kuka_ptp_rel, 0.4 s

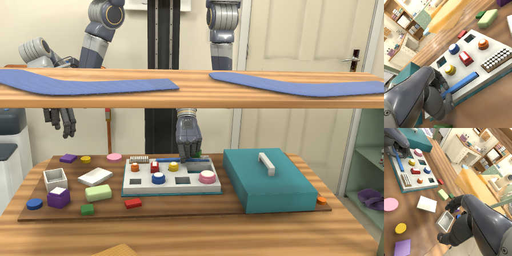R joints 54 27 -28 102 45 -99 -43, 454 -310 151, 0 0 -100, 82 57 0, 59, tips 15 10 124, 24 84 125, 6 84 125, -10 40 66, -22 39 60. L joints 6 5 -41 100 -18 -74 35, 439 41 35, 0 1 -100, -100 2 0, 2, tips 18 -34 106, 18 -57 108, 6 -45 63, -10 -42 56, -22 -42 51. Torso joints 688. Base. Camera 1468 -67 541, -93 12 -35, 11 99 4

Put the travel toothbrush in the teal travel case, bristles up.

R: PTP_REL {A1 -0.84, A2 0.78, A3 0.11, A4 -1.09, A5 -0.61, A6 1.07, A7 1.24}
R: GRIP(60.0)
R: SET_thumb({thumb_x 0.0, thumb_y -2.0, thumb_z 0.0})
R: SET_index({index_x -0.4, index_y 1.3, index_z 0.1})
R: SET_middle({middle_x 0.5, middle_y 1.9, middle_z 0.0})
L: PTP_REL {A1 0.09, A2 -0.25, A3 0.08, A4 -0.35, A5 -0.11, A6 0.56, A7 -0.02}
L: GRIP(0.0)
